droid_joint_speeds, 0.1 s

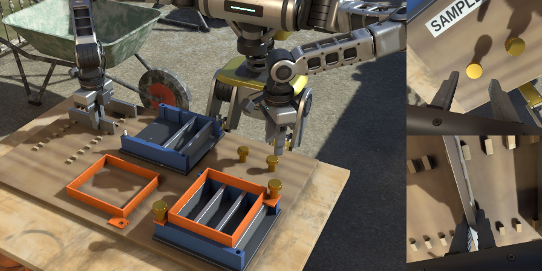R joints 105 54 -123 100 -85 69 -46, 447 -288 34, 0 -1 -100, -100 3 0, 10. L joints 112 52 -117 115 -81 76 11, 400 219 97, 0 0 -100, -73 -68 0, 46. Torso joints 392. Base. Camera 1321 525 781, -72 -39 -57, -47 88 -1

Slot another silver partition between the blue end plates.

[0.21, 0.06, 0.10, 0.10, 0.11, 0.25, 0.02, 1.00, 0.01, 0.03, 0.00, 0.03, -0.01, 0.00, 0.00, 0.58, 0.000, 0.000, 0.000, 0.00]
